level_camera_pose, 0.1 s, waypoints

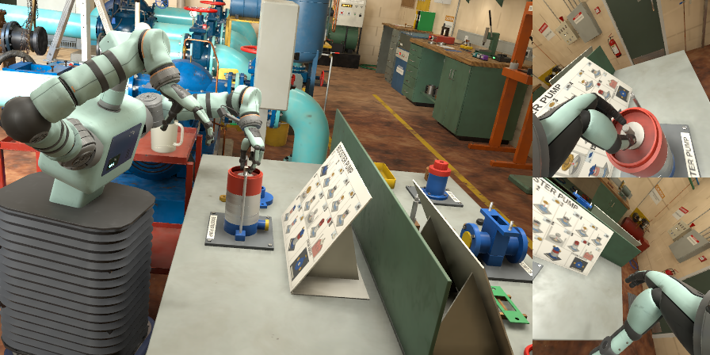R -141 335 1082, -1 100 1, 88 1 -47, 81, tips 13 -23 96, 18 100 97, 3 101 98. L -5 491 1345, -20 96 -17, -66 0 75, 11, tips 13 -22 104, 12 -55 105, 6 -36 57. Base. Camera 690, 4 36 93, 99 -10 0
R465584520499600501588501453081t500500500i500500500m500500500 L499623586480596483434500575011t500500500i500500500m500500500 B500500500

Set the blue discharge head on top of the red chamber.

R465584520499600501589501454081 L499622586479596482433500574012t500501500m500500502 B500501500
